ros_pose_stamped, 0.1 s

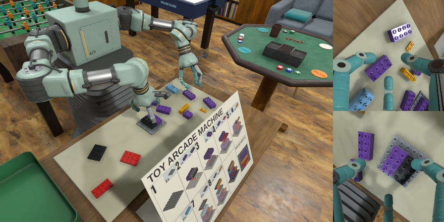R 527 -72 76, -4 31 -95, 1 -95 -31, 88, tips 0 -51 146, 44 26 146, -45 26 147. L 555 206 81, 54 -9 -84, 83 -13 55, 50, tips 0 33 147, 29 -17 146, -28 -16 146. Base. Camera 957 -500 656, -45 56 -69, 75 66 5
right_pose: {position: {x: 0.5267, y: -0.0723, z: 0.0759}, orientation: {x: -0.987, y: -0.007, z: 0.019, w: 0.158}}
right_gripper: {position: 0.0875}
right_thumb: {thumb_x: 0.0000, thumb_y: -0.0515, thumb_z: 0.1463}
right_index: {index_x: 0.0444, index_y: 0.0258, index_z: 0.1461}
right_middle: {middle_x: -0.0454, middle_y: 0.0263, middle_z: 0.1466}
left_pose: {position: {x: 0.5555, y: 0.2060, z: 0.0811}, orientation: {x: 0.730, y: 0.621, z: 0.185, w: 0.217}}
left_gripper: {position: 0.0499}
left_thumb: {thumb_x: 0.0000, thumb_y: 0.0331, thumb_z: 0.1465}
left_index: {index_x: 0.0286, index_y: -0.0165, index_z: 0.1464}
left_middle: {middle_x: -0.0285, middle_y: -0.0162, middle_z: 0.1463}
base: {forward: 0.0000, left: 0.0000, turn_left: 0.000}

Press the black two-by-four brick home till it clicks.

right_pose: {position: {x: 0.5046, y: -0.0680, z: 0.0760}, orientation: {x: -0.997, y: -0.007, z: 0.036, w: 0.075}}
right_gripper: {position: 0.0876}
right_thumb: {thumb_x: 0.0000, thumb_y: -0.0516, thumb_z: 0.1463}
right_index: {index_x: 0.0446, index_y: 0.0259, index_z: 0.1461}
right_middle: {middle_x: -0.0452, middle_y: 0.0261, middle_z: 0.1466}
left_pose: {position: {x: 0.5557, y: 0.2058, z: 0.0811}, orientation: {x: 0.730, y: 0.621, z: 0.185, w: 0.217}}
left_gripper: {position: 0.0503}
left_thumb: {thumb_x: 0.0000, thumb_y: 0.0332, thumb_z: 0.1466}
left_index: {index_x: 0.0292, index_y: -0.0173, index_z: 0.1468}
left_middle: {middle_x: -0.0288, middle_y: -0.0163, middle_z: 0.1464}
base: {forward: 0.0002, left: -0.0001, turn_left: 0.000}
